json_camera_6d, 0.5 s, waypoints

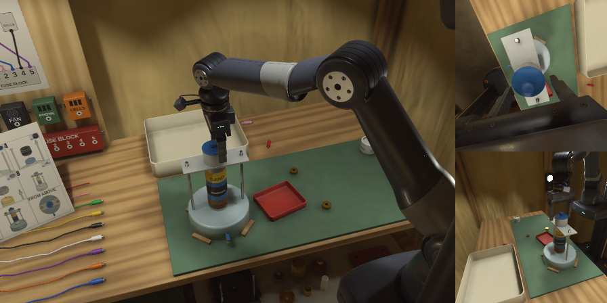R -23 -10 1078, 5 77 64, -24 -61 75, 78. Base. Camera 1761, -5 -77 -64
{"arm": {"position": [-0.023, -0.010, 1.078], "rotation": [-0.969, 0.193, -0.153, -0.240, -0.612, 0.754], "gripper": 0.078}, "base": [0.000, 0.000, 0.000]}

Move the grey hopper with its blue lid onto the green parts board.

{"arm": {"position": [-0.021, 0.018, 1.101], "rotation": [-0.968, 0.189, -0.164, -0.246, -0.609, 0.754], "gripper": 0.078}, "base": [0.000, 0.000, 0.000]}
